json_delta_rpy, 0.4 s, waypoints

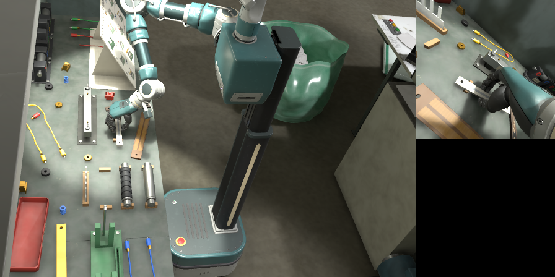R 434 -37 25, 4 -1 -100, 100 -2 4, 17, tips 15 28 125, 24 60 126, 7 60 125, -10 40 66, -21 39 59. Base. Camera 574 1259 1389, -25 -65 -72, -97 18 18

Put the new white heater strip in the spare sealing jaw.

{"arm": {"position": {"x": 0.3, "y": 0.0, "z": 24.1}, "grip": 0.00, "thumb": {"thumb_x": 1.2, "thumb_y": 15.0, "thumb_z": -4.2}, "index": {"index_x": -0.9, "index_y": -6.9, "index_z": -2.3}, "middle": {"middle_x": -0.8, "middle_y": -8.0, "middle_z": -3.0}, "ring": {"ring_x": 0.1, "ring_y": -0.1, "ring_z": -5.3}, "little": {"little_x": 0.5, "little_y": 0.1, "little_z": -4.2}}}
